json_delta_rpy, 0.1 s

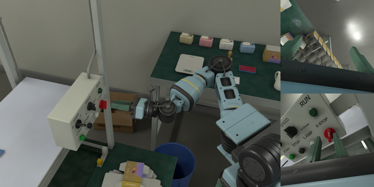R 335 -613 1199, 78 -62 2, -57 -72 -40, 28. L 299 -9 1352, 0 0 -100, 0 100 0, 110. Camera 619 135 1949, -35 -67 -66, -88 47 0

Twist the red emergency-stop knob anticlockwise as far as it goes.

{"right": {"position": {"x": -0.7, "y": -0.6, "z": -3.9}, "rotation": {"roll": 1.2, "pitch": -0.5, "yaw": -1.9}}}
